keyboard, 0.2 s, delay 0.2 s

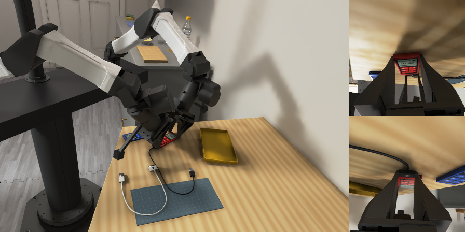R 4 512 601, 45 78 44, -71 1 71, 25. L 71 512 677, -38 83 -40, 72 0 -70, 39. Camera 526, 7 54 84, 99 -13 0

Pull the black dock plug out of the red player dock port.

R> a4 s4 j1 x10 L> d1 w1 x10
